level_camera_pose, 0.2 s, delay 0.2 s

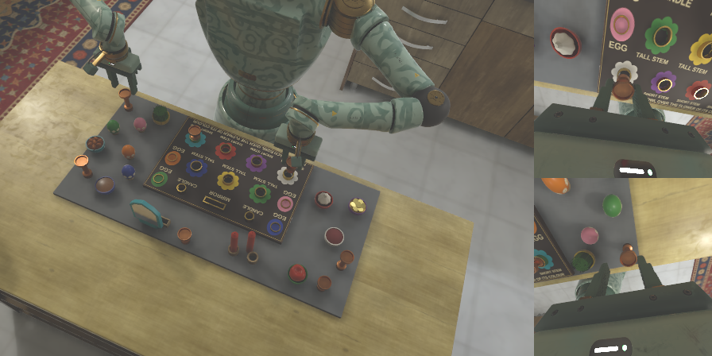R -311 976 862, 1 100 -1, -93 1 37, 49. L 165 999 649, 0 100 0, -93 0 37, 34. Base. Camera 1096, 8 86 51, 100 -9 0
R422744466501600499407501537049 L541750412500600500407500537034 B500500500

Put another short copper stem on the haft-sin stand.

R420746468500600501408500538049 L541751413500600501407500537031
